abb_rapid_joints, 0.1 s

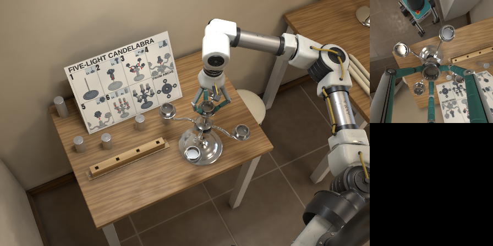R joints 98 48 -83 89 -86 102 -160, 551 -216 308, 0 0 -100, 93 37 0, 42, tips 0 -28 199, 25 14 199, -22 12 199. Torso joints 361. Base. Camera 100 443 1552, 32 -39 -86, -73 -69 4
MoveAbsJ [98.5,47.9,-83.1,88.7,-86.1,101.9,-160.4], vmax, fine, tool0;
g_MoveTo 41.8;
Set_thumb [0.0,-28.4,199.0];
Set_index [24.6,13.9,199.3];
Set_middle [-21.9,12.5,199.2];
Set_torso [361.3];
Set_base [0.0,0.0,0.0];

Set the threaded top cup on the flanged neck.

MoveAbsJ [97.6,47.9,-83.4,88.2,-86.7,100.9,-160.9], vmax, fine, tool0;
g_MoveTo 27.0;
Set_thumb [0.0,-18.4,196.8];
Set_index [12.1,3.6,195.3];
Set_middle [-12.7,6.7,196.8];
Set_base [-0.1,-0.1,0.0];
